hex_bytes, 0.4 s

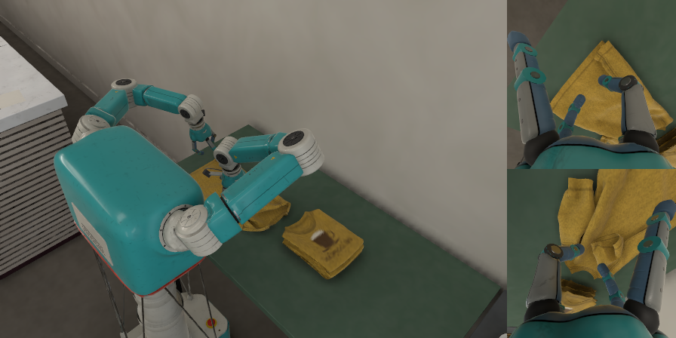R -63 1021 1008, 9 99 11, 80 -14 58, 32, tips 0 -23 123, 93 0 111, 0 22 123, -95 0 110. L -190 1029 1270, 17 98 14, 73 -22 65, 32, tips 0 22 123, 93 0 111, 0 -23 123, -95 0 109. Base. Camera 1929, -1 67 74, 100 1 0

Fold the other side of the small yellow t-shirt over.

8AD6FD81F88E78EAF1C0380080080080080080080080080080080080081263B7BA8BD805800C03800800800800800800800800800800800800800800800
